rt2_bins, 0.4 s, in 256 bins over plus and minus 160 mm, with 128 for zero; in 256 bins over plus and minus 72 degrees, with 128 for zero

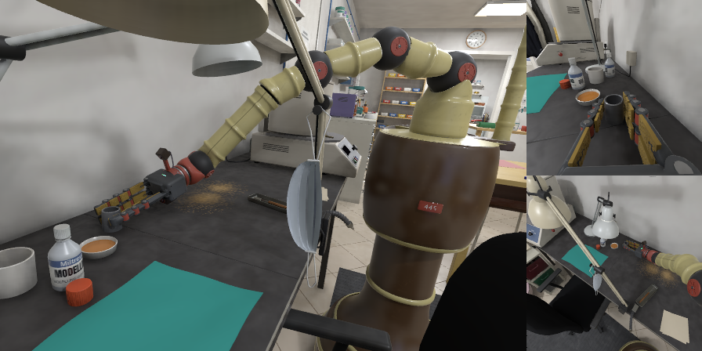R 667 -688 32, 95 -18 -25, -19 -98 0, 37. Camera 1088 -185 313, -90 -34 -28, -37 93 8

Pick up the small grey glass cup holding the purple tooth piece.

0 128 128 146 118 130 133 206
